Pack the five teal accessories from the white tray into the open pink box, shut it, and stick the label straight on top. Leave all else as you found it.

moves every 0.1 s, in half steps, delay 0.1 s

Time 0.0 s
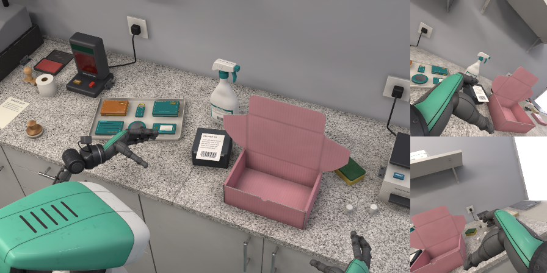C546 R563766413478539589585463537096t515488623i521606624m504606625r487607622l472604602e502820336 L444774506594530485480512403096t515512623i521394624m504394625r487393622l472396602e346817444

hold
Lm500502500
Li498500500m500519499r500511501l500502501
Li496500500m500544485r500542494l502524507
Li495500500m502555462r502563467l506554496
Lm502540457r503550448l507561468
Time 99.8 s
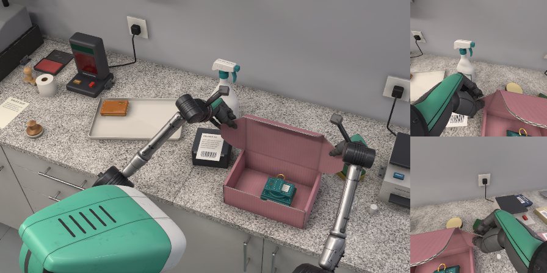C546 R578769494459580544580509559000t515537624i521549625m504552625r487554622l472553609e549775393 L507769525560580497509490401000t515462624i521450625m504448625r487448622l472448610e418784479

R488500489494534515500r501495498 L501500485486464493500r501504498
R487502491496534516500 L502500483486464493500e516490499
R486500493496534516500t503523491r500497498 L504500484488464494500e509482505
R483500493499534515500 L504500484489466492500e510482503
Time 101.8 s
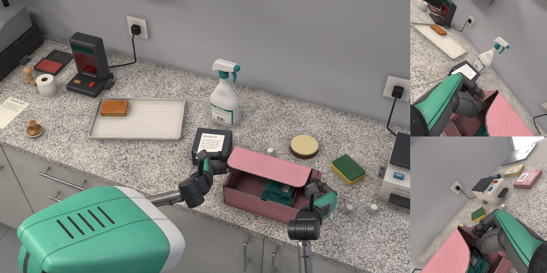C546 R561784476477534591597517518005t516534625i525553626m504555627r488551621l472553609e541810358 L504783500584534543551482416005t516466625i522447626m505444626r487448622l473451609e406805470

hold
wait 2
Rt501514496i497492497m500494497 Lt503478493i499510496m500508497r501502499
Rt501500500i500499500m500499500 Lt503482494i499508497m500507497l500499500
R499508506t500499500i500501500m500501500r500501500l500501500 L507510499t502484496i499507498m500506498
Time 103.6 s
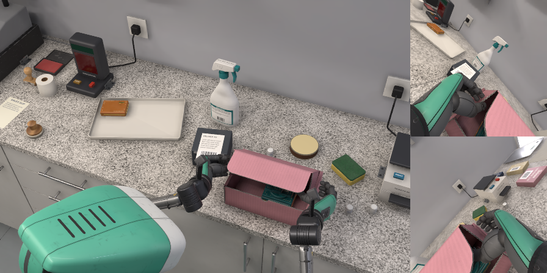C546 R560786476474533591596517522061t515509624i521584625m504584626r487584622l472586609e540811355 L505785500585533542549483414008t516468625i522445626m504444627r488449622l473450610e403806469

hold
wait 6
R498502490
R492502471
R499500454500498496500
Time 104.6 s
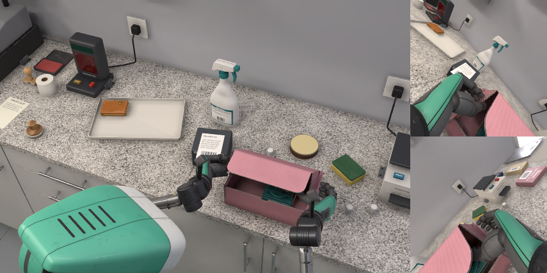C546 R560786474474533591596517522060t515509625i521585625m504585626r487585622l473587609e540811354 L505785500585533542549483414008t516468626i522445626m504444627r488449622l473450610e403806469

R518498444498492487500
R538494445494486481500
R554486454492482476500
R550468465492480471500
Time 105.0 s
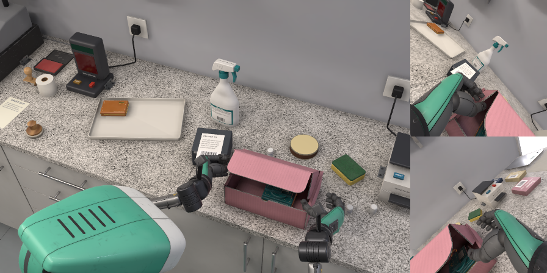C546 R564785463471539588596508528060t515509625i521585625m504585626r487585622l473587609e541808341 L505785499585533542549483414008t516468626i522445626m504444627r488449622l473450610e403806469

R533444476492480469500e543428469
R513426489492478469500
R498414495492478469500
R488418501492480469500
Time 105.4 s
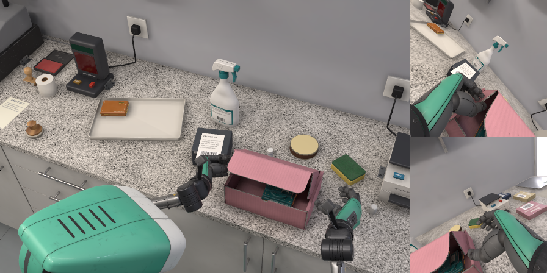C546 R570773458468551580590488543060t515509625i521585625m504585626r487585622l473587609e550793334 L505785500585533542549483414008t516468626i522445626m504444627r488449622l473450610e403806469

R478426507492480469500
R467442516492480469500
R455456526492480469500
R442472537491478470500
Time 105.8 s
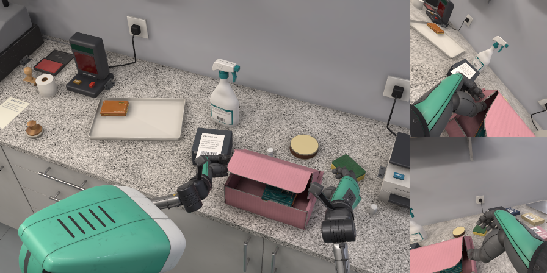C546 R564759460471564571577472557060t515509625i521585625m504585626r487585622l473587609e556783339 L505785499585533542549483414008t516468626i522445626m504444627r488449622l473450610e403806469

R433484546491478470500
R427492550493480469500
R424496551493480469500
R421498551492478469500
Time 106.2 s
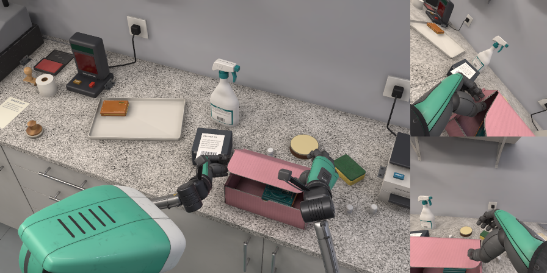C546 R549756470477574563560460570060t515509625i521585625m504585626r487585622l473587609e559782353 L505785500585533542549483414008t516468626i522445626m504444627r488449622l473450610e403806469

R420500553492478469500
R417506551493482474500
R413514550495486479500
R422518541498492487500
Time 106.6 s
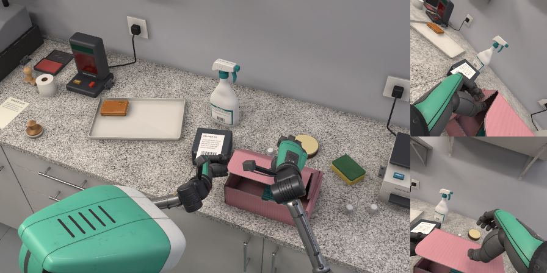C546 R532757481485582555540454580060t515509625i521585625m504585626r487585622l473587609e557781370 L505785500585533542549483414008t516468626i522445626m504444627r488449622l473450610e403806469

R442518529
R466514514
R487508504
hold
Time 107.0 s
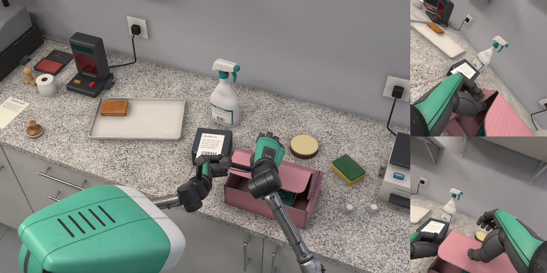C546 R521760486487583554536453581060t515509625i521585625m504585626r487585622l473587609e554782379 L505785500585533541549482414008t516468626i522445626m504444627r488449622l473450610e403806469

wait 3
R502500501
R504500502
hold
hold
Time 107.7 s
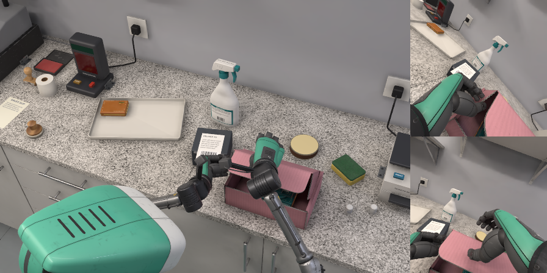C546 R521761486486583554536453581060t515509625i521585625m504585626r487585622l473587609e554782380 L505785500585533541549483414008t516468626i522445626m504444627r488449622l473450610e403806469

hold
L500500500500500500500
hold
hold
hold
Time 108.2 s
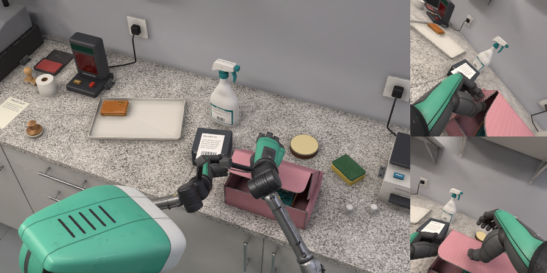C546 R522761486486583554536453581060t515509625i521585625m504585626r487585622l473587609e554782380 L505785500585532542549483415008t516468626i522445626m504444627r488449622l473450610e404806469

L500500500500500500500
hold
hold
hold
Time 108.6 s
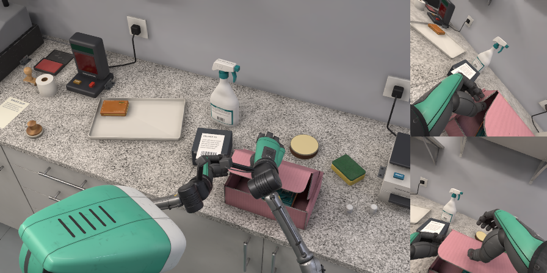C546 R522761486486583554536453581060t515509625i521585625m504585626r487585622l473587609e554782380 L505785500584532543550483415008t516468626i522445626m504444627r488449622l473450610e404806469

R502508501 L500502500498504499500t500493498i500503499m500503499
R504514500 L500504500497506501500t500498500i500501500m500501500r499500500
R504514500498498499500 L500506500t500501500i500499500m500499500r500499500l500499500
R504512502 Lt500501500i500498500m500498500r500498500l500498500
R504508502500500500500 Lt500501500i500498500m500497500r501497500l500497500
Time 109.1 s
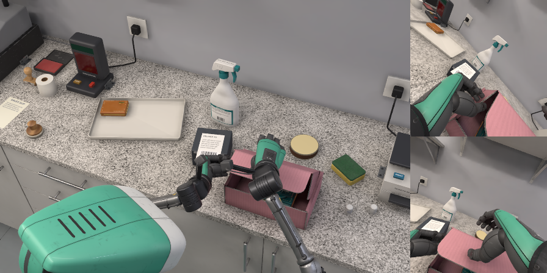C546 R522763486486583554536454581060t515509625i521585625m504585626r487585622l473587609e554783378 L505786499585533541548482414010t516470626i522445627m504444627r487449622l473450610e403806469

R502504501 L499500497t500502500i500498500m500497500r500497500l500497500
L491498482t499504499i500492499m500493499r500492500l500494500
L480498469500502500500t499507498i499486499m500490499r500487500l500484500
L467498469500510504500t499510499i499485499m500488499r500484500l500481500
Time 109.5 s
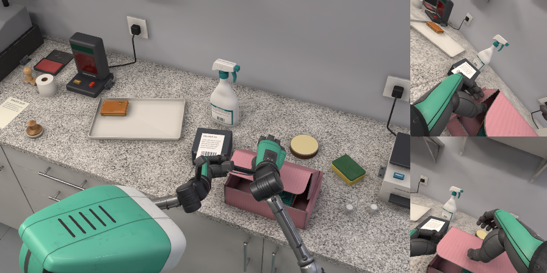C546 R523764487486583554536454581060t515509625i521585625m504585626r487585622l473587609e554784378 L504786498585533540548482414017t516472626i522441626m504440627r488444622l473445609e402807468

L457500480502520510500t499513499i499485499m500486499r500483500l500481500e436490510
L450498496502528513500t500515500i500486500m500485500r500481500l500483500e414478514
L451498513503532515500t500517500i500484500m500483500r500486500l499481499e403468513
L456496520502534517500t500517500i500483500m500482500r500484500l499482497e406458512
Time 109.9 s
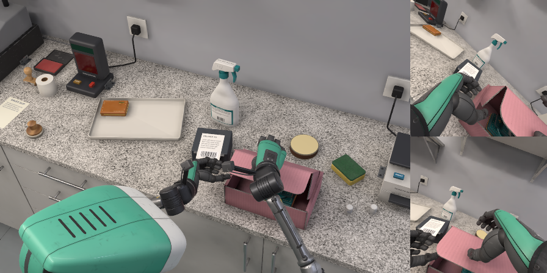C546 R523764486486583554536454581060t515509625i521585625m504585626r487585622l473587609e554784378 L496786493588538530537486408049t515486625i521421625m504423626r488423622l473422610e390805470

L465496524502534517500t500513500i500487500m500486500r500485499l500488496e414452509
L474494532502534517500t500506500
L482492538502536517500l500497499
L490490545502536517500r500499500
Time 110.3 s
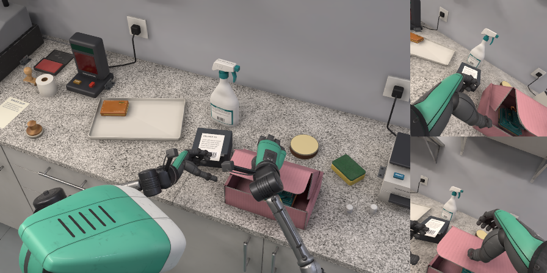C546 R523764486486583554536454581060t515509625i521585625m504585626r487585622l473587609e554784378 L488786498587549508514491401085t515504625i521404626m504404626r488404621l472403606e372796472

L499490549502534517500
L506490553502534517500
L509490552502534517500
L513492549502534517500
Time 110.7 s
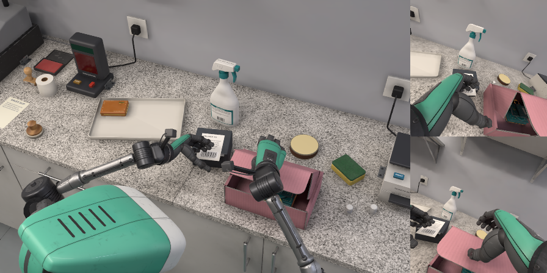C546 R523764486486583554536454581060t515510625i521585625m504585626r487585622l473587609e554784378 L487784507580559487489493401085t515503625i521403626m504404626r488403621l472403606e368787475

L518494543502534517500
L524498537502534517500
L529500531503534515500
L534504527505534516500
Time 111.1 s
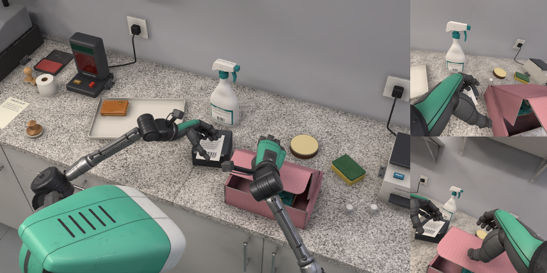C546 R523764486486583554536454581060t515510625i521585625m504585626r487585622l473587609e554784378 L491783516566568469465492407085t515503625i521403626m504404626r488403621l472403606e376783480

L538506522504534518500
Rt500499499 L543508518502534517500
L544510514503534515500
L547514509505534516500
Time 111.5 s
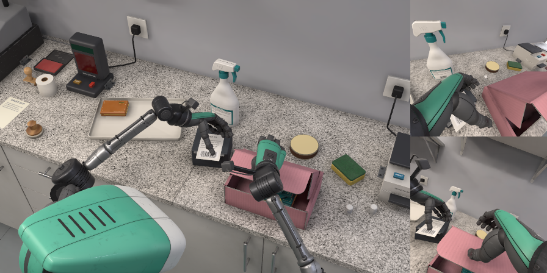C546 R523764487487583554536454581060t515509624i521585625m504585626r487585622l473587609e554784378 L498785521547576456443488419085t515503625i521403626m504404626r488403621l472403606e392779484

L551514506504534518500
L551514506504532518500
Rt500500501 L547514504503530515500
L537512503503522511500
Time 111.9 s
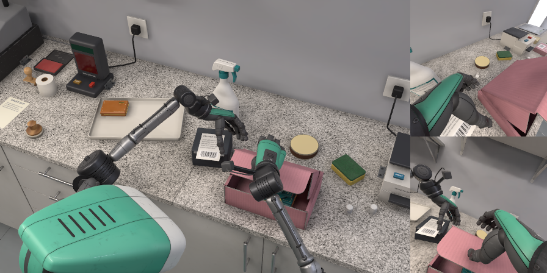C546 R523764487487583554536454581061t515509624i521585625m504585626r487585622l473587609e554784378 L508788522525582448426482435085t515503625i521403626m504404626r488403621l472403606e412772485

L523508503503516506500
L510504503503508504500
hold
hold
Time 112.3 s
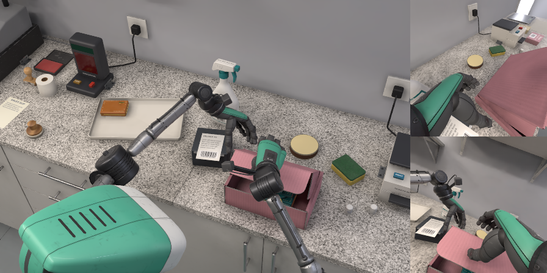C546 R523764486486583554536454581060t515509625i521585625m504585626r487585622l473587609e554784378 L513790522513584447419478445085t515503625i521403626m504404626r488403621l472403606e425765482

hold
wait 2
R498500499
hold
hold
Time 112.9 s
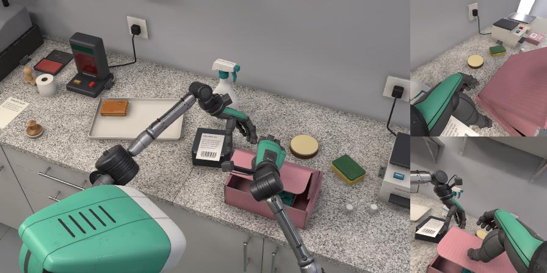C546 R523764486486583554536454581060t515510625i521585625m504585626r487585622l473587609e554784378 L513790522513584447419478445085t515503625i521403626m504404626r488403621l472403606e424765482

hold
R493506487
R487516473
R485532463
R487544464t500498500
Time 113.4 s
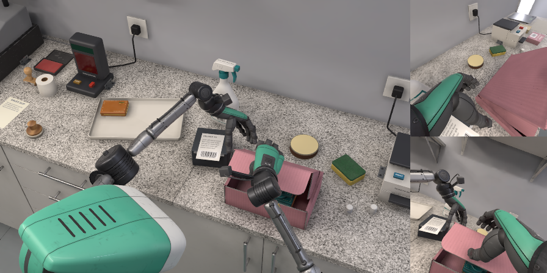C546 R521766483487583554536454581060t515510625i521585625m504585626r487585622l473587609e554785376 L513790522514584447419478445085t515503625i521403626m504404626r488403621l472403606e424765482

R491542477
R496534491t500499500
R499524502
Rt500501500r500501500
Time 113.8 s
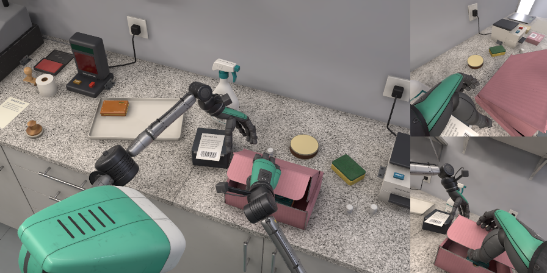C546 R519773478487583555536452580061t515508625i521585625m504585626r488583621l473587609e554789369 L513789522514584447419478445085t515503625i521403626m504404626r488403621l472403606e424765482

Rr500502500
Rr499503500
Rr499504501 L502504501
Rr499504501 L503516495
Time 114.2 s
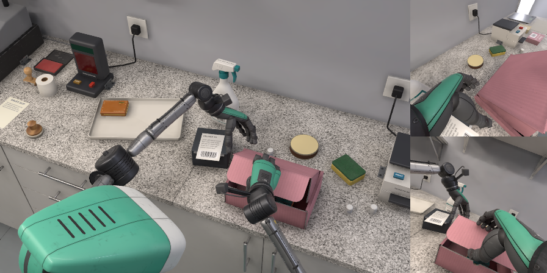C546 R519774478487583554536453580060t515509625i521585625m504585626r488583621l473587609e554789368 L513790522514584447419478445085t515503625i521403626m504404626r488403621l472403606e424765482

Rr499504501 L504530488500502500500
Rr499504501 L504536488
L502532492
R503514504 L501530494
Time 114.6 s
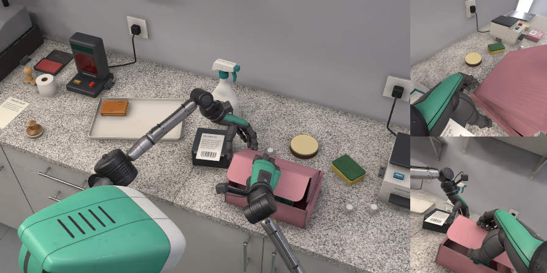C546 R519774478487583554536453581060t515509625i521585625m504585626r488584621l473587609e554789368 L514795520513584447419479446085t515503625i521403625m504404626r488403621l472403606e423769482

R503524504 L502528492
R502534505r498504501 L501518494i500504500
R504540509 Li500506501
R506544514496500503500r498508502 Lm500500499
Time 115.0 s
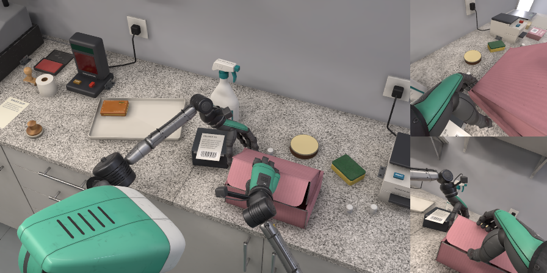C546 R519777478488583555536452580060t515509625i521585625m504585625r487581621l473587609e554790367 L514799519514584448419479445088t515503625i520398624m504403626r488403621l472403606e421772482

R506542519 Li501509502
R506540523r500511501 Li502510502
R508536527r500513501 Li503512503
R510522532r500516501 Li503513503
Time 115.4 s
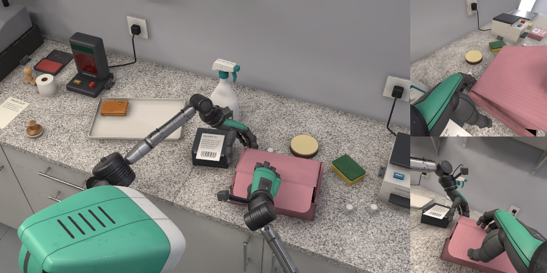C546 R521784480488583554537453580060t515509625i521585625m504584625r487578621l473587609e553793365 L513799520515584448420479444088t515503625i518397623m504402625r488403621l472403606e421772482

R511506535r500518501 L505504491i504515503m501501500
R513490532r501499500e501488523 Lm500501500
R512486529r501493500 Li502507501
R512490529t500504500r501492500
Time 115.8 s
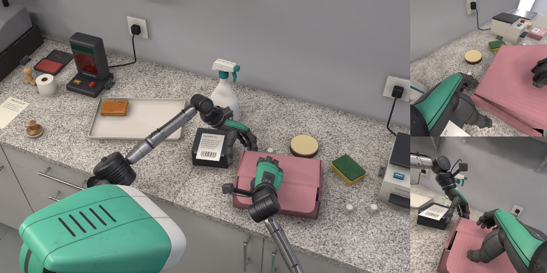C546 R523785487487584553536454581064t515506624i521585625m504584625r487591622l473587609e552793369 L514800520514584448419479445084t515503625i521405626m504403625r488403621l472403606e421772482

R511498526t500506500 Li502506501
R508516515t500508500 Li501505501
R504528502t499510500 Li501505501
R499534493t499511500
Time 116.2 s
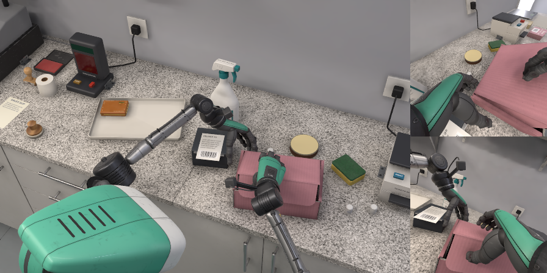C546 R524786491486584553536454581066t516503624i521585625m504584625r488585622l473587609e551792373 L514800519514584448419479445084t515503625i521405626m504403625r488403621l472403606e421772482

R497532492t498511500 Li501505501
R499520497t498511500
R500510500t498510500
hold
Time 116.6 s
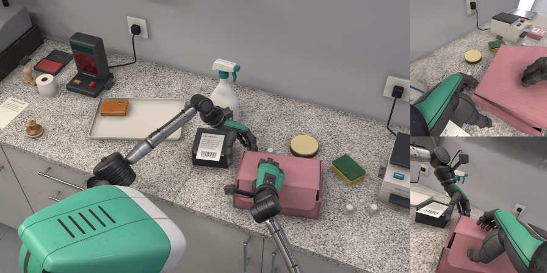C546 R524790489486584553536454581062t516508624i521585625m504584625r488585622l473587609e551795370 L514800519514584448419479445084t515503625i521404626m504403625r488403621l472403606e421772482

Rt498509500 Li501505501
Rt498509500
R504498505
R503490506 Li501504501
R503482508
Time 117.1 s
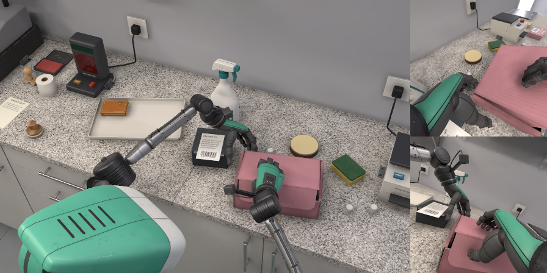C546 R524790489486584553536455581061t515508624i521585625m504584625r488585622l473587609e551795370 L514800519514584448419479445085t515503625i521404626m504403625r488403621l472403606e421772482

R503480508
R503480508t500510500
R503480508
R504480509t501510500 Li502505500
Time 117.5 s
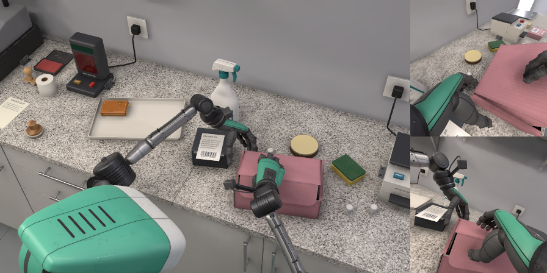C546 R524786490486584553536454581060t514509624i521585625m504584625r488585622l473587609e551793372 L514800519514584448419479445085t515503625i521403626m504403625r488403621l472403606e421772482

R503482511
R503482511
R503482511t501509500
R503482511
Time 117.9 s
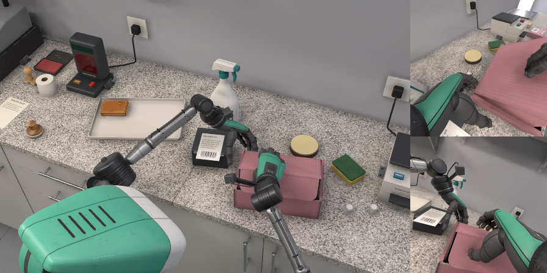C546 R524781492486584553536454581059t514510624i521585625m504584625r488585622l473587609e551792375 L514800519514584448419479445085t515503625i521403625m504403625r488403621l472403606e421772482

R502482513
R504488513
R504492513t501507500 Li501505501
R503496511t501506500
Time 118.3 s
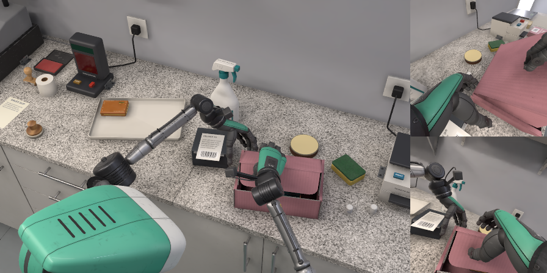C546 R525778494486584553536454581058t515511625i521585625m504584625r488585622l473587609e551790378 L514800519514584448419479445085t515503625i521403625m504403625r488403621l472403606e421772482

hold
Rt500505500
Li501505502
R499504502t500504500
R499512502501496498500
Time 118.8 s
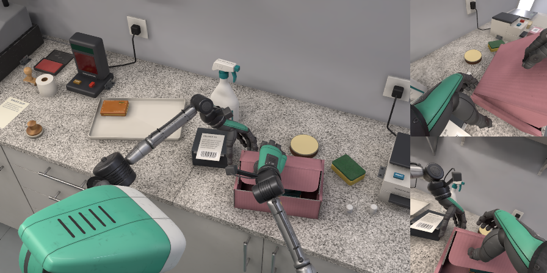C546 R525777494486584553536454581058t515511625i521585625m504584625r488585622l473587609e551789379 L514800519514584448419479445085t515503625i521403625m504403625r488403621l472403606e421772482

R500520500501492498500
R499526497502488501500t500503500
R497528496502486501500
R496528498500486500500t500503500 Li501505500
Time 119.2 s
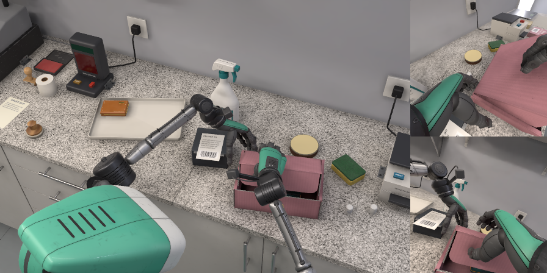C546 R524780494484583553531454583058t515511625i521585625m504584625r488585622l473587609e551790377 L514800519514584448419479445085t515503625i521403626m504403625r488403621l472403606e421772482

R496528498500486500500t499503500e507498481
R497526496500488500500t499502500
R501524494503490499500
R499524493503490499500
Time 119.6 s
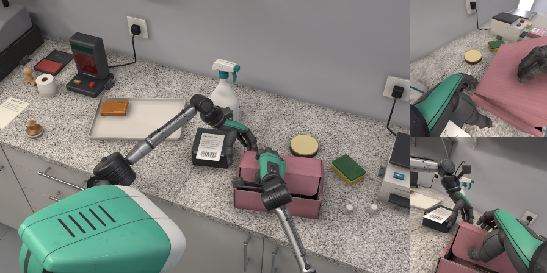C546 R524785493478584550523454586059t515511624i521585625m504584625r488585622l473587609e553790373 L514800519514584447419479445084t515503625i521404625m504403625r488403621l472403606e421772482

R499522493500492500500
R500516496t499501500
R501510498500498500500t498502500
Rm500499500r500498500 Li500504501
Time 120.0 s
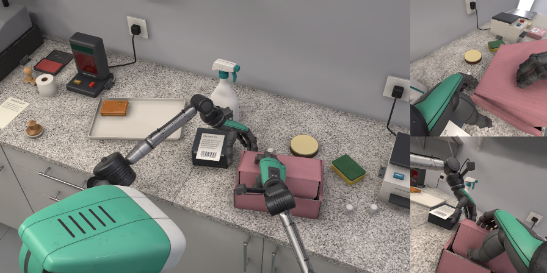C546 R523789492476583550518453587061t516509625i521585625m504585625r488586622l473587609e553791370 L514800519514584447419479445085t515503625i521404625m504403625r488403621l472403606e421772482

hold
R502504501497500501500
R502508496492500503500m500498500r499498499 L500496496499498502500i501504501
R501510494486500502500r499497499 L499490497499494502500
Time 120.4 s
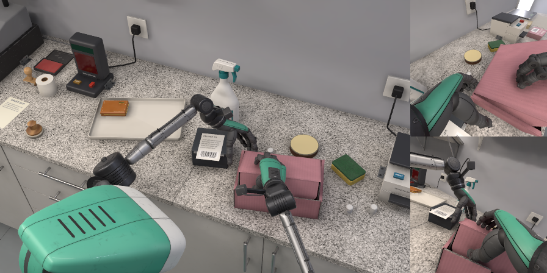C546 R523789492475583549518454587062t516508625i521585625m504585625r488586622l473587609e553791370 L514800519514584447419479445085t515503625i520403625m504403625r488403621l472403606e421772482

R503512490483500502500t498505500 L498482499498488499500
R503510490482500504500t500505500i499497501m499499500r500499500l500496500 L497474501498484499500
R502508488482500504500l500495500 L496470500500480500500e475494509
R502506488482500504500i500497500m500498500r500499501 L495468497503478499500i500501500
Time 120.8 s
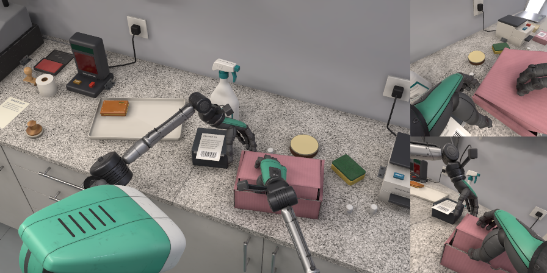C546 R523790490473588540519464591059t514511625i521583625m504587626r487587621l473584609e554789371 L513796519519584448425478437083t515503625i522406626m504403625r488403621l472403606e419772483

R502508488482500504500t501498500i500502500r500498501l500502500 L490468488506478501500i500498499
R502508488483500502500r500497501 L488468480511480501500i500496499
R502510488483500502500t500497500m500497500r500496500 L485472472515482501500
R503508490483500502500r500495500l500502500 L484476467518484500500i499498500
